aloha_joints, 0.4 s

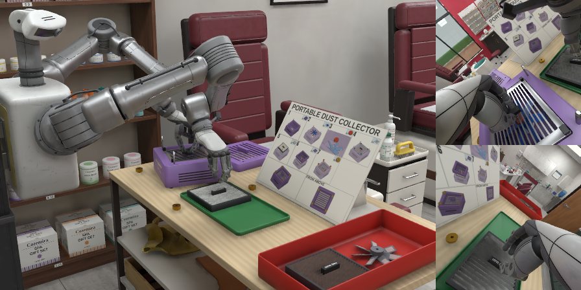R joints 108 41 -112 98 -84 91 -21, 545 -166 81, 0 0 -100, 3 -100 0, 23, tips 15 31 134, 26 70 135, 7 70 135, -11 43 72. L joints 106 54 -104 113 -116 50 -101, 574 77 97, 0 0 -100, -96 29 0, 7, tips 16 -37 134, 26 -60 135, 6 -59 134, -11 -47 60. Torso joints 644. Base. Camera -277 -1427 669, 52 80 -31, 84 -55 -1
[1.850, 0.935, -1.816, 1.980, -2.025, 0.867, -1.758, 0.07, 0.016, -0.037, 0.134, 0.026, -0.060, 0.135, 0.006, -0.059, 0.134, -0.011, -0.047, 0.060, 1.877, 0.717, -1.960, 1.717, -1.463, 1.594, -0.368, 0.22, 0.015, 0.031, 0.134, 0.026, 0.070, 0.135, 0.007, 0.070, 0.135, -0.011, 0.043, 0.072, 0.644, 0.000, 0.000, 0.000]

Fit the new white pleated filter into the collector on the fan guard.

[1.830, 0.927, -1.817, 1.980, -2.056, 0.867, -1.739, 0.00, 0.011, -0.057, 0.127, 0.024, -0.051, 0.131, 0.006, -0.050, 0.130, -0.011, -0.046, 0.060, 1.877, 0.717, -1.960, 1.717, -1.463, 1.594, -0.368, 0.22, 0.015, 0.031, 0.134, 0.026, 0.070, 0.135, 0.006, 0.070, 0.135, -0.011, 0.043, 0.072, 0.644, 0.000, 0.000, 0.000]
